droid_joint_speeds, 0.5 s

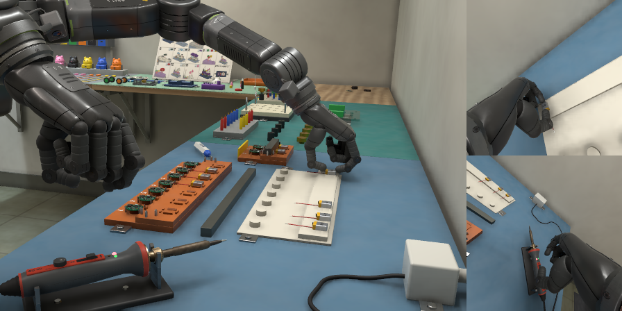R joints 114 69 -101 129 63 -71 65, 467 -257 892, 0 0 -100, 100 0 0, 15, tips 17 26 107, 18 68 108, 6 43 74, -10 40 66, -22 39 60. L joints 107 34 -120 69 77 -41 50, 699 259 791, 0 0 -100, -100 -5 0, 8, tips 17 -30 106, 18 -61 108, 7 -44 72, -10 -40 64, -22 -39 58. Torso joints 186. Base. Camera 726 -719 1066, -22 94 -25, 97 23 3

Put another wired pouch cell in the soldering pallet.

[0.00, 0.00, 0.00, 0.00, 0.00, 0.00, 0.00, 0.84, 0.000, 0.000, 0.000, 0.000, 0.000, 0.000, 0.000, 0.000, 0.000, 0.000, 0.000, 0.000, 0.000, 0.000, 0.000, 0.26, 0.23, -0.10, 0.61, -0.24, -0.15, 0.38, 0.97, 0.001, -0.003, -0.001, 0.001, 0.002, -0.001, 0.000, 0.000, -0.003, 0.000, -0.001, -0.002, -0.001, -0.002, -0.003, 0.001, 0.000, 0.000, 0.000]
